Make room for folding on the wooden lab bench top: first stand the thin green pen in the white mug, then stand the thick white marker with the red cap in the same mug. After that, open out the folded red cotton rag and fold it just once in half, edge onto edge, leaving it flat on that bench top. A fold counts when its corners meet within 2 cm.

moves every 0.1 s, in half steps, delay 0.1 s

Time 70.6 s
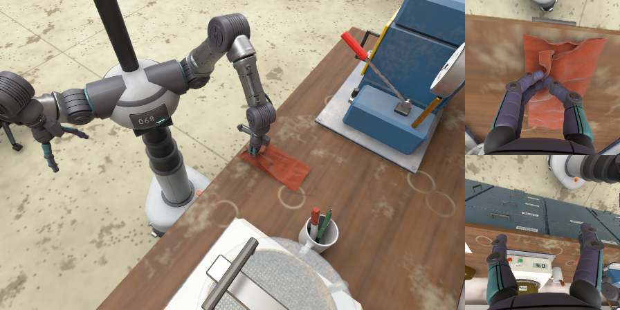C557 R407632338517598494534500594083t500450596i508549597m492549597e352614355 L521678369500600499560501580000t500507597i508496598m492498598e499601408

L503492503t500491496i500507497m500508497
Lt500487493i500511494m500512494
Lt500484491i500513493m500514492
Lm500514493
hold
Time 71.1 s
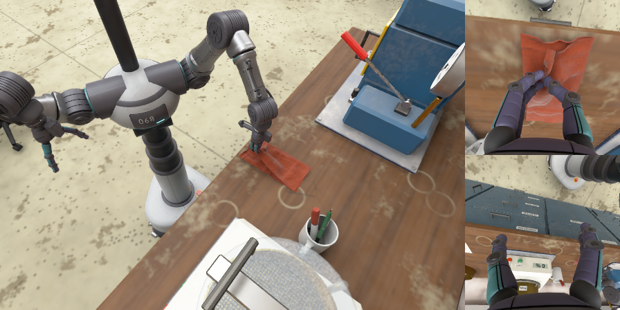C557 R407632338517598494534500594083t500450596i508549597m492549597e352614355 L522675370500600499560500580000t500506597i508496598m492498599e499600410

Lt500485492
hold
L503496503498500501500
L516478521489500509500
L533458540478500517500
L544456557472500522500
L548470564472502522500e514502568
L550484566472500522500i500512494e497496527
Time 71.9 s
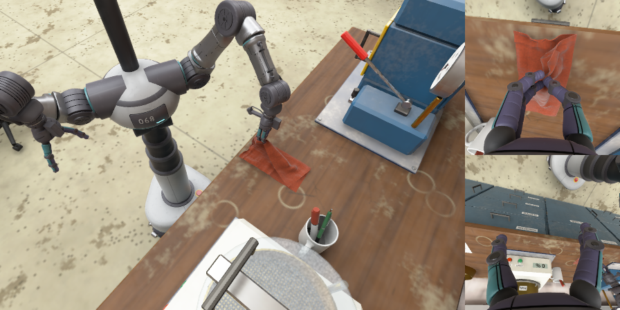C557 R407632338517598494534500594083t500450596i508549597m492549597e352614355 L528668377490598486559518579000t500506597i508497598m492498599e505600425

L553492563470500521500e506504516
L551508561470500521500e530522525
L547524560470500521500e543536531
L538538549472502522500e548544527
L529546539473502521500e550552520
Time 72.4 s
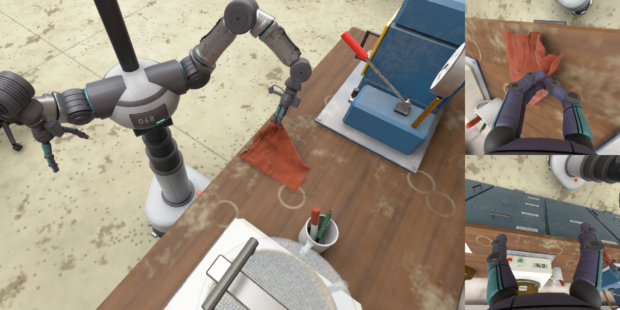C557 R407632338517598494534500594083t500450596i508549597m492549597e352614355 L541668394471587460552550569000t500506597i508497598m492498599e510604433

L521550527475500520500e546554516
L513548518478500517500m500513493e539552511
L508530509485500510500t500490494i500506496m500507495e522532504
L503510503t500500498i500497499m500497498e508512503
Lt500507499i500490499m500489499
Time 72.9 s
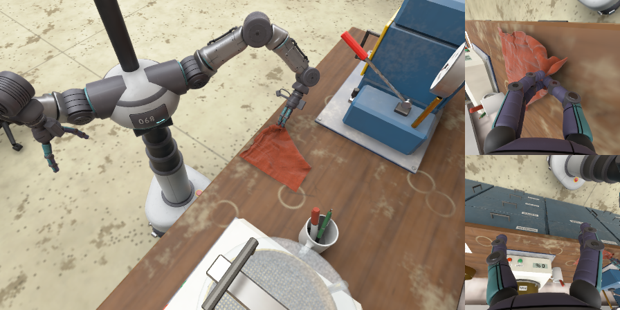C557 R407632338517598494534500594083t500450596i508549597m492549597e352615355 L546679400457571444543571556000t500506597i508497598m492498598e520616436

Lt500509499i500489499m500488499
L500500500i500490500
Lt500504500i500495500m500495500
hold
hold
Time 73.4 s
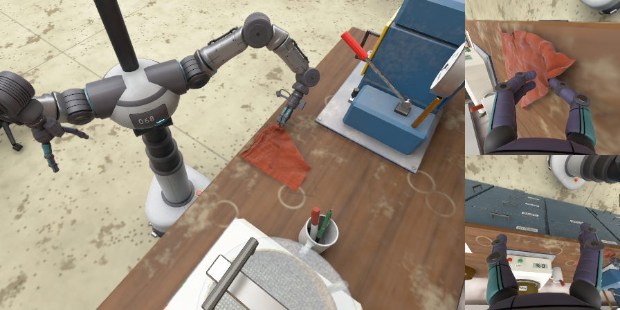C557 R407632338517598494534500594083t500450596i508549597m492549597e352614355 L546680400457571443543571556017t500514596i508487597m492487597e520617437

hold
L507480508508500493500e488482484
L511462512515500487500t500502500i500498500m500498500e478464466
L507458496523502480500t500503500i500497500m500497500e468454443
L503464470527504476500e465458430
L501472446527508473500e464468425
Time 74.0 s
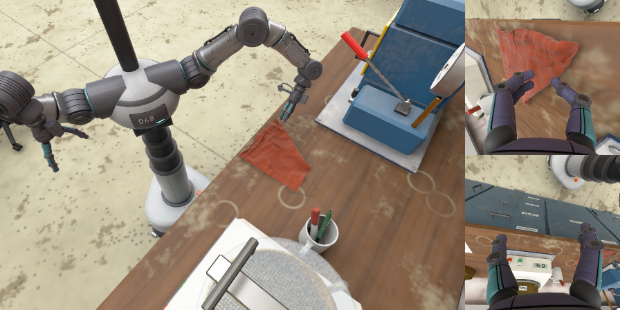C557 R407632338517598494534500594083t500450596i508549597m492549597e352614355 L547673400465581453550558564020t500516596i508485597m492485597e516610430

L500478431527510473500e465480424
L501484425527510473500e466490421
L501492422527510473500
L501498422526512475500
L501502422527512476500
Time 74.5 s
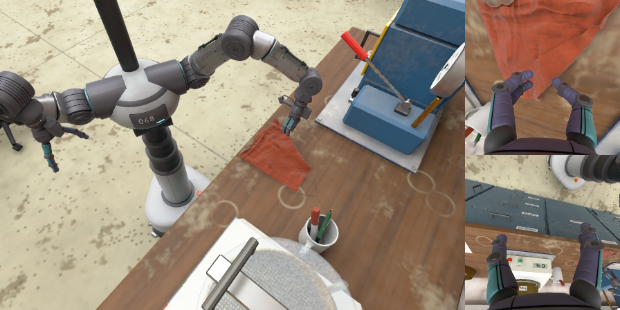C557 R407632338517598494534500594083t500450596i508549597m492549597e352614355 L548669382484596479567526569022t500517596i508484597m492484597e507606409

L502508424529512475500
L501512428527512476500
L499510456517508486500
L500504484
hold
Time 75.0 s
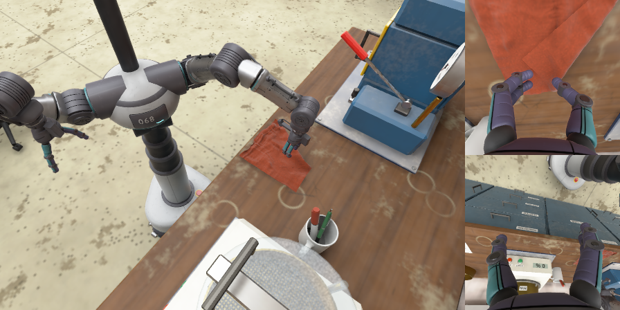C557 R407632338517598494534500594083t500450596i508549597m492549597e352614355 L548671366501600500576500565022t500517596i508484597m492484597e501613392

hold
L498498501
hold
L490512495
L474536483500504503500
L469552480498506504500
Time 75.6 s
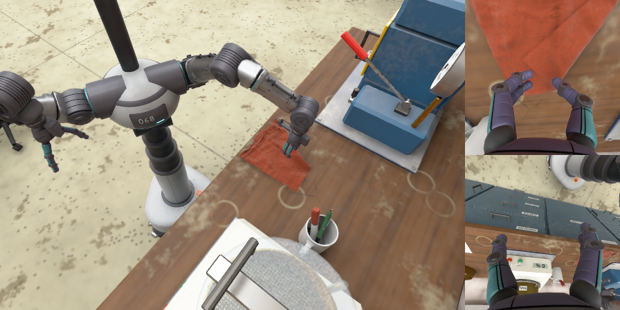C557 R407632338517598494534500594083t500450596i508549597m492549597e352614355 L547672365501600499576500565022t500517596i508484597m492484597e500613391

L481554487
L493546495
L499532498
L498518501
hold
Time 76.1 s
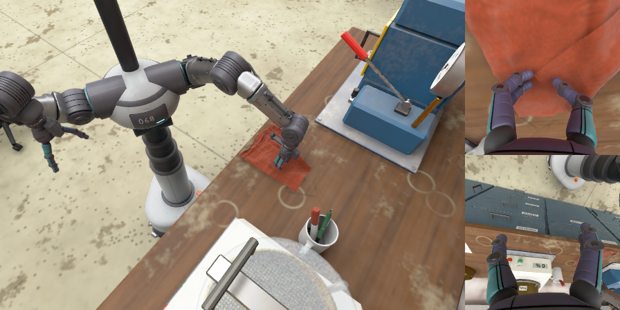C557 R407632338517598494534500594083t500450596i508549597m492549597e352614355 L543684362499600499577502563022t500517596i508484597m492484597e501617388

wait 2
L500500500t500499500i500501500m500502500
Lt500496500i500505500m500506500
L500498500
Lt500496500m500506500
Lt500496500i500505500m500506499
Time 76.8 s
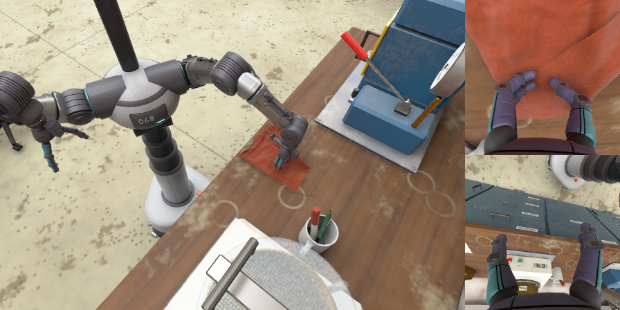C557 R407632338517598494534500594083t500450596i508549597m492549597e352614355 L543685362499600499577502563015t500514596i508487597m492488597e501617388

Lt500496500i500505500m500506500
Lt500496500m500505500
L501496502t500496500i500505500m500505500
L507486505t500496500i500505500m500505500
L509474508t500496500i500505500m500506500
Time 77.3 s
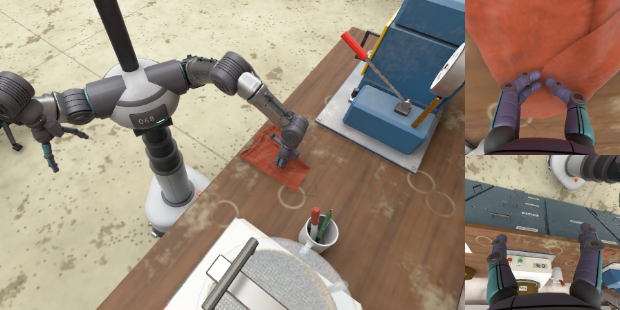C557 R407632338517598494534500594083t500450596i508549597m492549597e352614355 L543684363499600499577502563004t500509596i508493597m492495597e501617388

L512468511502500499500t500496500i500505500m500505500
L512468511t500496500i500505500m500506500
L511468509502500499500t500496500m500503500
L511470509t500496498i500503498m500503498
L508482506t500494498i500504498
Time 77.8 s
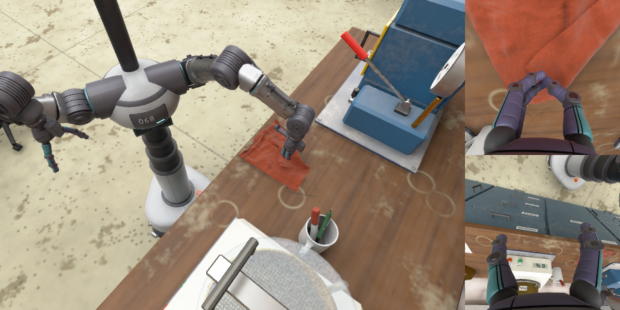C557 R407632338517598494534500594083t500450596i508549597m492549597e352614355 L546676365500600500577500563000t500505597i508498597m492500598e501614391

L503494503t500496498i500503499m500502498
Lt500496498i500503499m500502498
hold
Lt500497499
Lt500496498
L499500498500502500500
L496506498500506500500t500501500i500498500m500498500
L492512497500512500500t500511500i500488500m500488500
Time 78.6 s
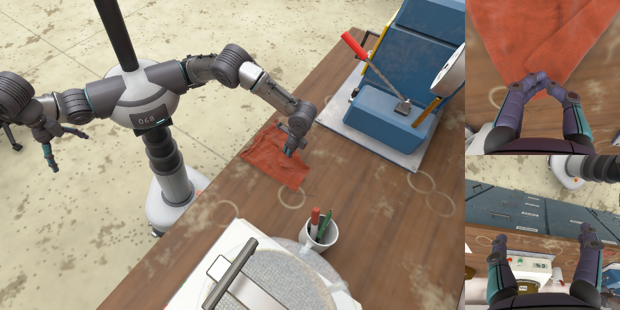C557 R407632338517598494534500594083t500450596i508549597m492549597e352614355 L547675365500600500578500562000t500503596i508499597m492499597e501614391

L490516495500514500500t500517500i500482500m500482500
L492516494502516499500t500516500i500483500m500483500
L492516494502516499500
L490514495500514500500
L495510497
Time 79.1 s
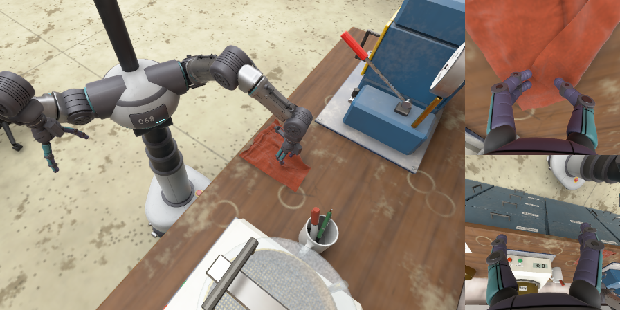C557 R407632338517598494534500594083t500450596i508549597m492549597e352614355 L545679364500600500586500552028t500520596i508481597m492481597e501614391

hold
L500500500
hold
L500500500
L500512500498500501500
L500524500497500503500e505512493
L500526500
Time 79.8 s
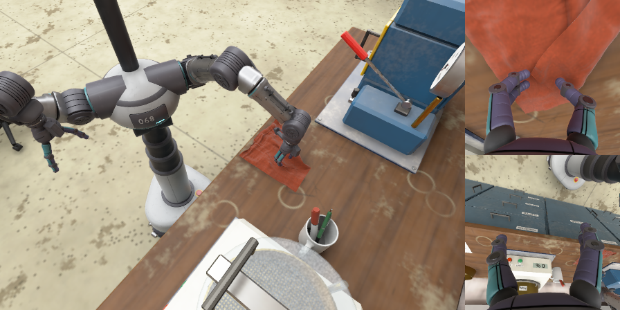C557 R407632338517598494534500594083t500450596i508549597m492549597e352614355 L544681364500600500587500550030t500521596i508480597m492480597e501615390

L500520500
hold
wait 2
Lt500499501i500502500m500502500
L498500501t500496500i500505500m500505500
hold
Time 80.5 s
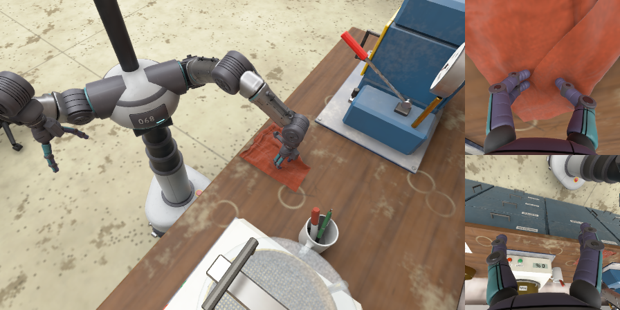C557 R407632338517598494534500594083t500450596i508549597m492549597e352614355 L544685364499600499587501550029t500521596i508481597m492480597e502617389

L500500500t500495500i500505500m500505500
Lt500495500i500505500m500505500
Li500505500m500505500
Lt500495500i500505500m500505500
L501496502t500495500i500505500m500505500
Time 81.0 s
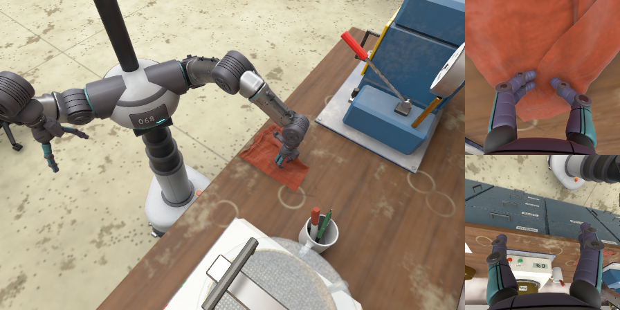C557 R407632338517598494534500594083t500450596i508549597m492549597e352614355 L544685364499600499587501550016t500515596i508488597m492488597e502617389

L505486503i500505500m500505500
L511474506t500495500i500505500m500505500
L514470509502500499500t500495500i500506500m500505500
L514468509t500495500i500506500m500505500
L512468508502500499500t500495500i500506500m500505500
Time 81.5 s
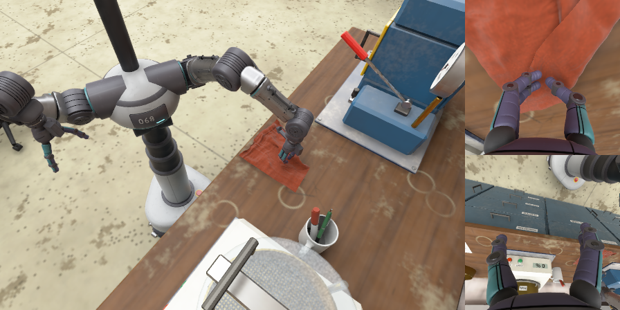C557 R407632338517598494534500594083t500450596i508549597m492549597e352614355 L546680365499600500587501550003t500508596i508494597m492494597e502615391

L512470508t500495500i500503500
L507482505t500498499i500502499m500502499
Lt500494497i500505497m500505497
L500498500t500490495i500508496m500509496
Lt500489495i500509496m500509496
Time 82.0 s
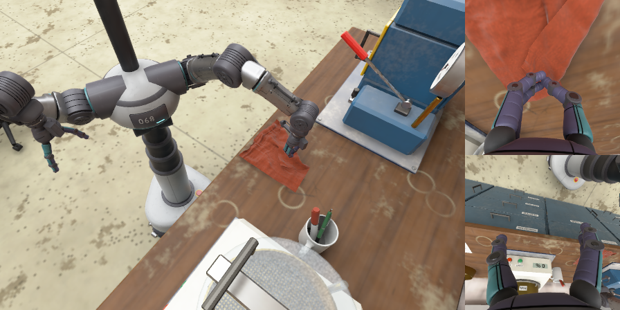C557 R407632338517598494534500594083t500450596i508549597m492549597e352614355 L548675366500600500587500550000t500504595i508499596m492499596e503614392

L500500500t500494497i500505498m500505498
L495504497t500500499i500499499m500499499
L489510494499500498500t500511501i500489501m500489501
L488512492t500517501i500482501m500482501
L488512492t500516501i500483501m500483501
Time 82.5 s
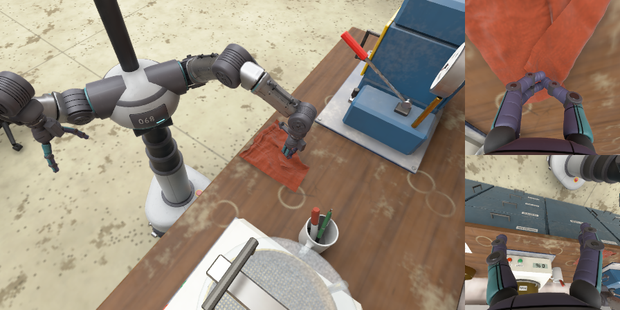C557 R407632338517598494534500594083t500450596i508549597m492549597e352614355 L547676365500600500587500550000t500506595i508496596m492496596e502614392

L488514492i500488500
L488512492
hold
hold
L500500500
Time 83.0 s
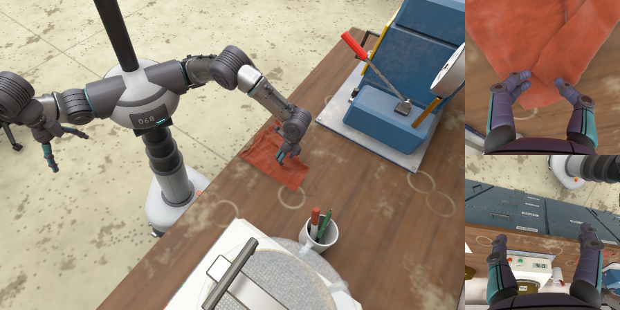C557 R407632338517598494534500594083t500450596i508549597m492549597e352614355 L544679363500600499587500550028t500520596i508481597m492481597e500614390

hold
L500504500
L500518500501500502500
L497532500500500503500
L497532500
L500522500
L501510502
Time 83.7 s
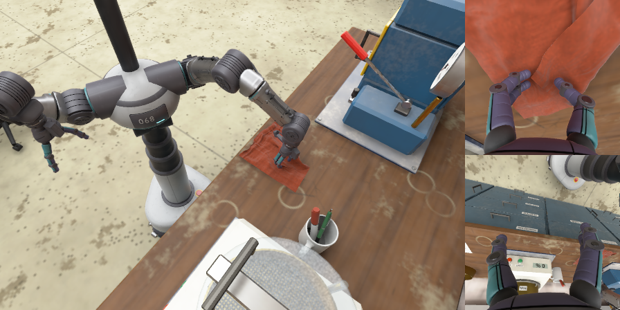C557 R407632338517598494534500594083t500450596i508549597m492549597e352614355 L544684363499600499587501550028t500520596i508481597m492481597e502616390

hold
hold
Lt500499501i500502500m500502500
L500502500t500496501i500505500m500505500
hold
Lt500495500i500505500m500505500
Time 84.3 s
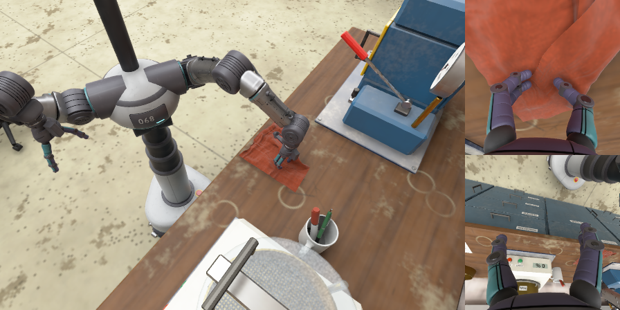C557 R407632338517598494534500594083t500450596i508549597m492549597e352614355 L544685363499600499587501550024t500518596i508483597m492483597e502617389

L498502501t500494500i500505500m500505500
Lt500494500i500505500m500505500
L500502500t500494500i500505500m500505500
Lt500494500i500505500m500505500
Lt500494500i500505500m500505500
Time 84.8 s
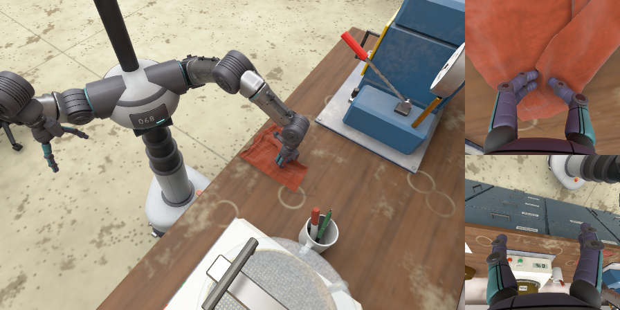C557 R407632338517598494534500594083t500450596i508549597m492549597e352614355 L544685363500600499587501550011t500512596i508490597m492490597e502617389

Lt500495500i500505500m500505500
Lt500495500i500505500m500505500
Lt500495500i500506500m500506500
Lt500495500i500506500m500506500
L500500500t500499499i500507499m500507499
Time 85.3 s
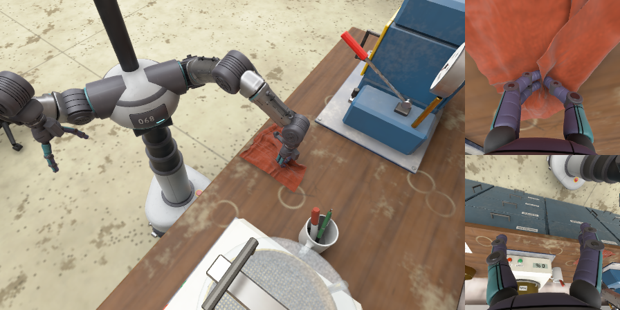C557 R407632338517598494534500594083t500450596i508549597m492549597e352614355 L544685363499600499587501550001t500507597i508494598m492494598e502617390

L504490505t500499499i500508499m500508499
L509478508t500492497i500507497m500507497
L514470509502500499500t500487494i500508495m500508495
L515468508t500483492i500511493m500510493
L514466507i500511494m500511494
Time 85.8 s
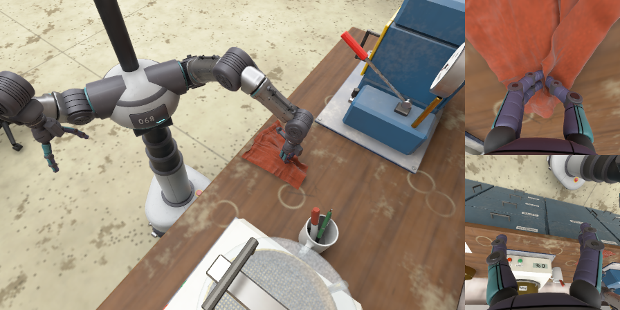C557 R407632338517598494534500594083t500450596i508549597m492549597e352614355 L546680365500600500587500550000t500508597i508496598m492497598e502615391

L512468508e497494503
L507480505502500499500e496498498
L501494502
hold
hold
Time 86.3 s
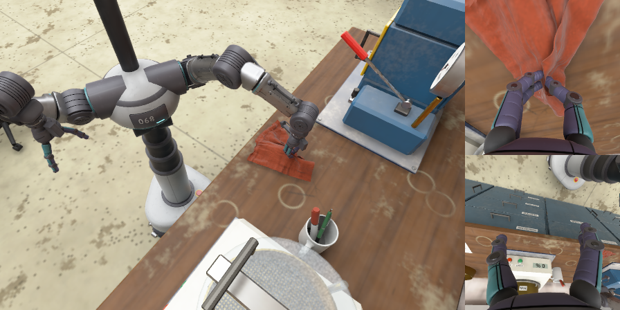C557 R407632338517598494534500594083t500450596i508549597m492549597e352614355 L548675366500600501587499550000t500507597i508496598m492497598e502614392

L496514498
L492528494497500500500
L488532492
L485528492
L482524492
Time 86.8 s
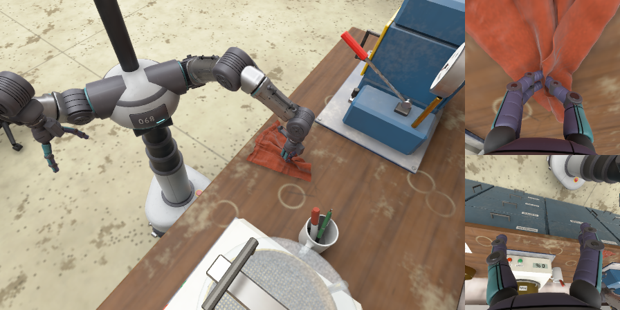C557 R407632338517598494534500594083t500450596i508549597m492549597e352614355 L546680365500600500587500550000t500507597i508496598m492497598e502615391

L482522492t500485493
L489514494t500491496i500505497m500505497
Lt500504499i500493499m500493499
Lt500512499i500486499m500485499
Lt500514499i500484499m500484499
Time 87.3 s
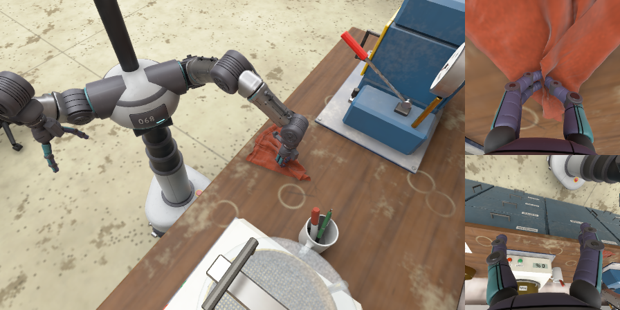C557 R407632338517598494534500594083t500450596i508549597m492549597e352614355 L544684363500600500587500550002t500508596i508494597m492494597e501616389

Li500488500
Lt500505500i500494500m500494500
hold
L500496500
L500486500
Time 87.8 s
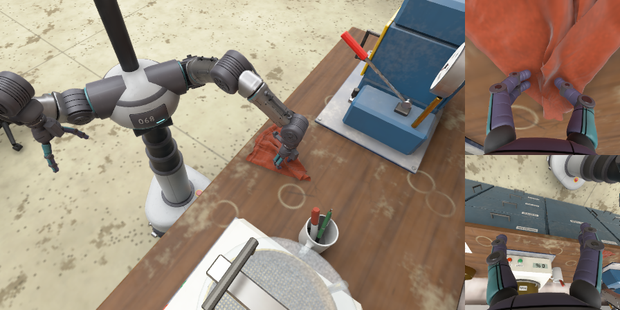C557 R407632338517598494534500594083t500450596i508549597m492549597e352614355 L544684363500600500587500550028t500520596i508481597m492481597e501616389

L498474501
L498468501
L500468500
L500480500
hold
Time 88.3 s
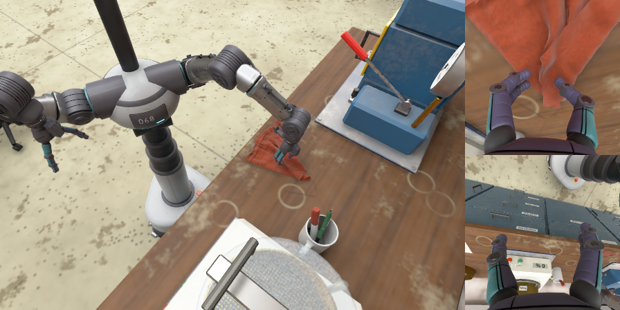C557 R407632338517598494534500594083t500450596i508549597m492549597e352614355 L544678363500600500587500550028t500520596i508481597m492480597e500614390

hold
hold
L506504498t500503500i500496500m500497500
L512508495500502500500t500507500i500493500m500493500
L515512492502504499500t500508500i500492500m500492500
L515512492
